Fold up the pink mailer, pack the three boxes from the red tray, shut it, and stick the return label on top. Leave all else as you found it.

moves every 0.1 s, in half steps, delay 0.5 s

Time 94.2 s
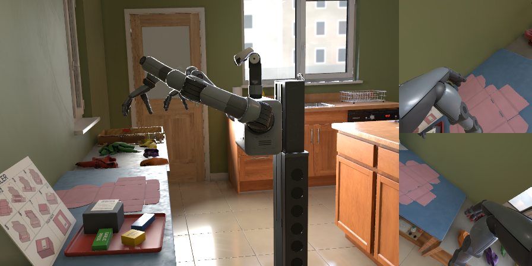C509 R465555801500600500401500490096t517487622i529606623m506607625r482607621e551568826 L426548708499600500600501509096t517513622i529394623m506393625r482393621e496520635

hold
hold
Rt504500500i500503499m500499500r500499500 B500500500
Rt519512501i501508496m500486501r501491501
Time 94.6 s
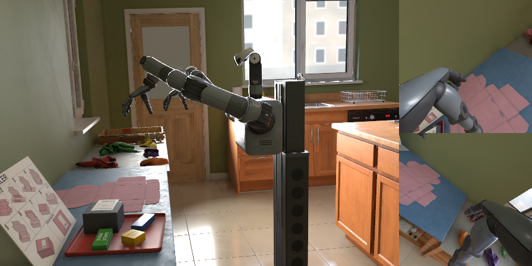C509 R465556802500600500401500490096t517487622i529606623m506607625r482607621e552568826 L427548709499600500600501510096t517513622i529394623m506393625r482393621e496520635

Rt520521502i501507497m500483501r502483503
Rt519536501i501507497m500486502r502483502
Rt509537498i501507497m500483499r502483501
Rt503540491i501507496m500484498r501483500
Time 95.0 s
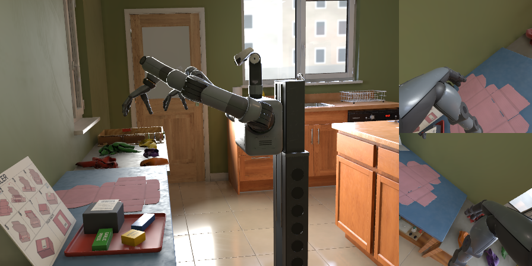C509 R465556802500600500401500490096t518487622i529607623m506607625r482607621e551568826 L426548708499600500600501510096t517513622i529394623m506393625r482393621e496520635

Rt499538485i501506496m500484497r501484498
Rt498535480i501507495m500484495r501484497
Rt497530476i501509494m500485495r501484496
Rt496524477i501511492m500485494r501485495
